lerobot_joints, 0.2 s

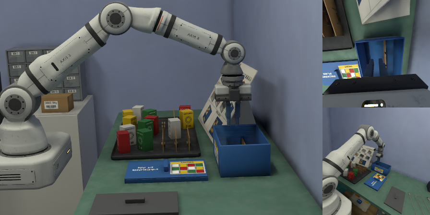R joints -3 47 67 0 66 -88, 730 34 123, -1 0 -100, 100 2 -1, 14. Torso joints 472. Base. Camera 572 -1500 520, -4 98 -22, 100 4 -4
{"j1.pos": -2.9, "j2.pos": 47.4, "j3.pos": 67.2, "j4.pos": -0.3, "j5.pos": 65.8, "j6.pos": -88.1, "grip.pos": 13, "t1.pos": 472.4, "forward.pos": 0.0, "left.pos": 0.0, "turn_left.pos": 0.0}

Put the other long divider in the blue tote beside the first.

{"j1.pos": -6.9, "j2.pos": 43.0, "j3.pos": 75.0, "j4.pos": -0.1, "j5.pos": 62.6, "j6.pos": -84.2, "grip.pos": 13, "t1.pos": 472.4, "forward.pos": 0.1, "left.pos": 0.0, "turn_left.pos": 0.0}
